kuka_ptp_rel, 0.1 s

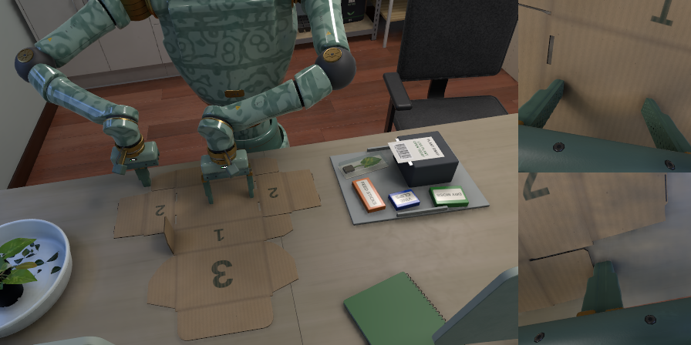R joints 79 53 -94 114 95 -91 83, 429 -241 762, 0 0 -100, 13 -99 0, 0. L joints 87 9 -102 87 93 -90 118, 497 0 766, 17 2 -99, 14 -99 0, 95. Torso joints 255. Base. Camera 1152 147 1510, -70 -7 -71, -1 100 -8

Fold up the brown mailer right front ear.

R: PTP_REL {A1 0.47, A2 0.74, A3 0.71, A4 0.40, A5 1.64, A6 0.39, A7 -1.15}
L: PTP_REL {A1 -0.01, A2 0.10, A3 0.00, A4 0.09, A5 -0.04, A6 0.05, A7 -0.03}
L: GRIP(94.0)
